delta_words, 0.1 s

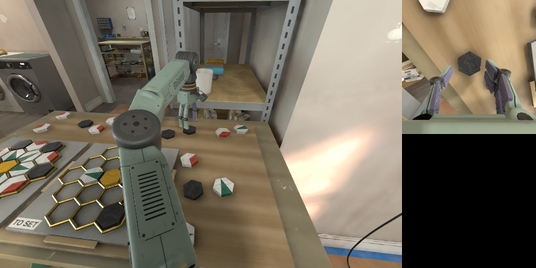R -51 364 630, 0 100 0, -55 0 -83, 68. Base. Head 8 35. Camera 431, 0 57 82, 100 0 0

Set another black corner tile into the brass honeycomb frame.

R left 2 down 13 B500500500
